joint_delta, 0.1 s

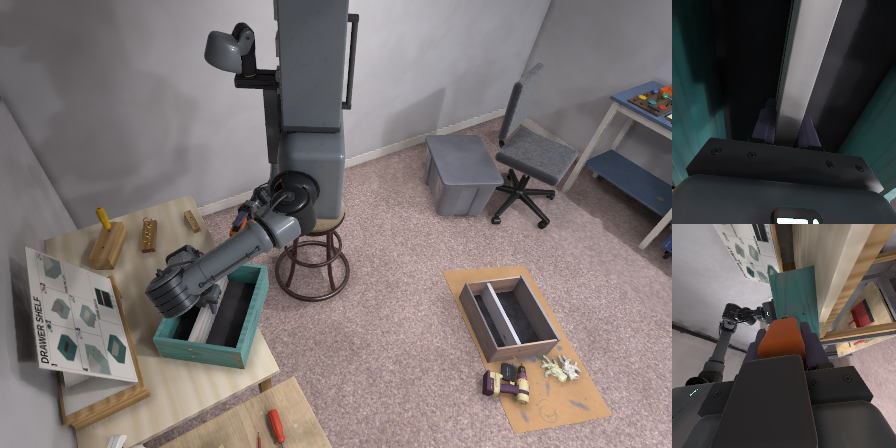R joints 28 53 -112 85 52 42 142, 294 -156 969, 39 92 0, 0 0 -100, 46. L joints 78 40 -123 110 -54 -22 -122, 343 205 948, 0 -1 -100, -99 15 0, 24. Torso joints 786. Base. Camera -13 1000 2222, -5 -69 -72, -100 2 5

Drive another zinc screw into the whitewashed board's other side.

R503498498503496497495490 L505498503499490512504476 B500500500
